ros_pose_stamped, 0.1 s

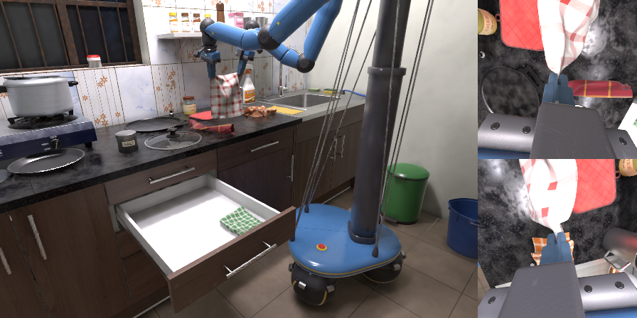R 539 -249 1053, 31 2 -95, 79 -57 24, 2. L 649 -94 1053, 9 -30 -95, -79 56 -25, 2. Base. Camera 215 1294 1182, 20 -91 -37, -98 -21 -4
right_pose: {position: {x: 0.5388, y: -0.2495, z: 1.0528}, orientation: {x: 0.874, y: 0.460, z: 0.144, w: 0.063}}
right_gripper: {position: 0.0024}
left_pose: {position: {x: 0.6489, y: -0.0938, z: 1.0529}, orientation: {x: 0.439, y: -0.884, z: 0.158, w: 0.029}}
left_gripper: {position: 0.0024}
base: {forward: 0.0000, left: 0.0000, turn_left: 0.000}

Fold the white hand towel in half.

right_pose: {position: {x: 0.5388, y: -0.2495, z: 1.0529}, orientation: {x: 0.874, y: 0.460, z: 0.144, w: 0.063}}
right_gripper: {position: 0.0011}
left_pose: {position: {x: 0.6487, y: -0.0937, z: 1.0530}, orientation: {x: 0.439, y: -0.884, z: 0.158, w: 0.029}}
